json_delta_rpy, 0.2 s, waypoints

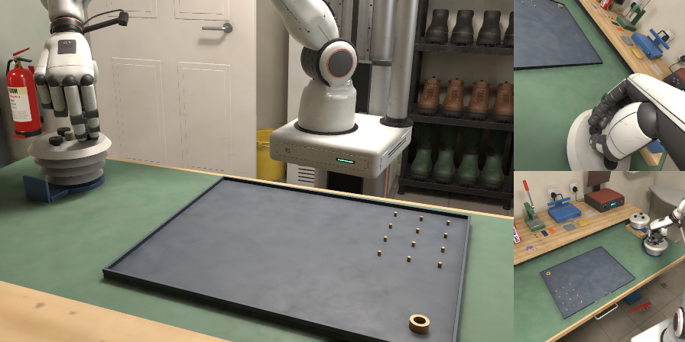R 618 -291 943, -2 1 -100, 75 66 -1, 13, tips 16 45 176, 34 77 177, 10 82 178, -14 60 80, -31 59 73. Base. Camera 1359 527 1263, -81 -46 -36, -50 87 0

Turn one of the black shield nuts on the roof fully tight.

{"arm": {"position": {"x": -0.2, "y": -0.5, "z": 0.9}, "rotation": {"roll": -0.4, "pitch": -0.2, "yaw": -6.0}, "grip": 0.00, "thumb": {"thumb_x": 11.8, "thumb_y": 28.8, "thumb_z": -9.9}, "index": {"index_x": -3.3, "index_y": -11.4, "index_z": -4.6}, "middle": {"middle_x": -1.9, "middle_y": -16.8, "middle_z": -8.0}, "ring": {"ring_x": -0.3, "ring_y": 0.0, "ring_z": 0.1}, "little": {"little_x": 0.7, "little_y": -0.3, "little_z": 0.5}}, "base": {"forward": 0.1, "left": 0.0, "turn_left": 0.0}}
